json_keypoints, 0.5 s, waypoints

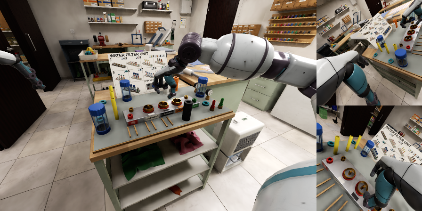R 646 -450 116, -2 -1 -100, 100 1 -2, 37, tips 22 18 143, 22 98 145, 9 54 92. L 797 49 226, 0 -1 -100, -65 76 -1, 119, tips 21 14 152, 30 -130 154, 6 -130 154. Camera 245 -59 392, 64 -56 -52, -66 -75 0
{"right": {"points": [648.8, -449.2, 235.6, 617.8, -450.6, 116.2, 675.1, -449.8, 115.0], "thumb": [22.5, 18.3, 143.2], "index": [22.4, 98.0, 144.7], "middle": [8.9, 54.2, 92.3]}, "left": {"points": [796.7, 49.9, 345.7, 751.3, 101.2, 225.1, 842.2, -4.0, 226.3], "thumb": [21.4, 13.5, 151.9], "index": [29.9, -129.6, 153.6], "middle": [5.8, -130.1, 154.5]}}

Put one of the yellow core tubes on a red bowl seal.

{"right": {"points": [648.8, -449.2, 235.0, 594.0, -450.9, 116.2, 698.5, -449.4, 114.0], "thumb": [22.1, -6.4, 153.0], "index": [30.0, 124.4, 154.8], "middle": [7.4, 92.6, 147.1]}, "left": {"points": [796.8, 50.0, 345.7, 751.4, 101.3, 225.1, 842.3, -3.8, 226.3]}}
